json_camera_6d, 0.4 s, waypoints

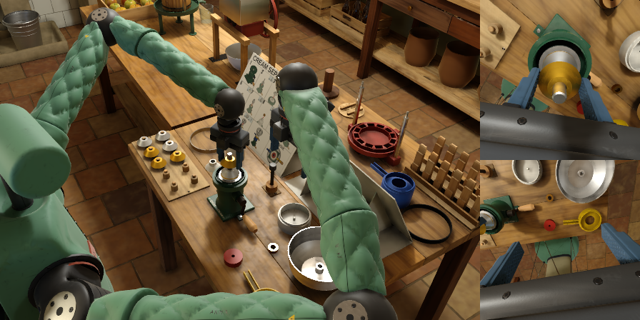R 119 -3 1113, 0 76 65, 55 54 -64, 110. L -30 3 1417, 0 76 65, 84 36 -42, 55. Base. Camera 1112, 0 -76 -65
{"right": {"position": [0.119, -0.003, 1.113], "rotation": [0.836, -0.354, 0.419, 0.549, 0.542, -0.637], "gripper": 0.110}, "left": {"position": [-0.030, 0.003, 1.417], "rotation": [0.549, -0.544, 0.635, 0.836, 0.359, -0.415], "gripper": 0.055}, "base": [0.000, 0.000, 0.000]}

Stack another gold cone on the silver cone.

{"right": {"position": [0.120, -0.003, 1.113], "rotation": [0.836, -0.355, 0.419, 0.549, 0.541, -0.637], "gripper": 0.110}, "left": {"position": [-0.031, 0.028, 1.439], "rotation": [0.549, -0.544, 0.634, 0.836, 0.359, -0.416], "gripper": 0.050}, "base": [0.000, 0.000, 0.000]}
